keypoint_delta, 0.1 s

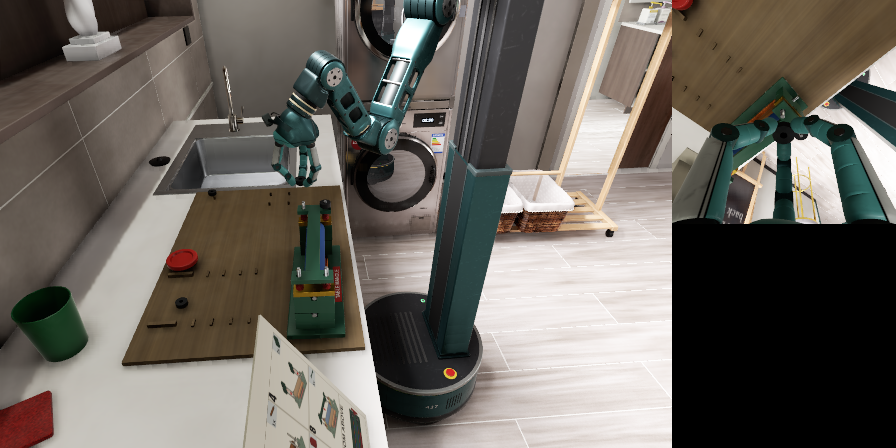R -91 434 836, 0 100 0, 94 0 35, 20, tips 0 -18 152, 16 9 152, -17 10 152. Base. Camera 672, -1 56 83, 100 2 0

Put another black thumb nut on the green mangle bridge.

R504508495515500506487500497t500510495i485492492m515491493 B500500500
